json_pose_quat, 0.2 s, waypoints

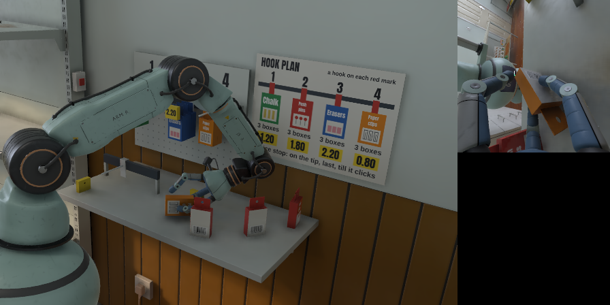R 364 -90 49, -55 67 -50, 32 -39 -87, 39, tips 0 -45 147, 18 8 150, -17 7 150. Base. Camera -575 -799 626, 81 48 -34, 53 -85 6
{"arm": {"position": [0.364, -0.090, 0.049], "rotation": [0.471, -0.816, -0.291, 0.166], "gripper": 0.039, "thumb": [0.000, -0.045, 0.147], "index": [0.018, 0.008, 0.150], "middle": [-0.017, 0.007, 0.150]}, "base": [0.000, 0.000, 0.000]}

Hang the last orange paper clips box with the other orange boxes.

{"arm": {"position": [0.363, -0.089, 0.064], "rotation": [0.463, -0.819, -0.293, 0.171], "gripper": 0.024, "index": [0.008, 0.006, 0.146], "middle": [-0.007, 0.006, 0.146]}}
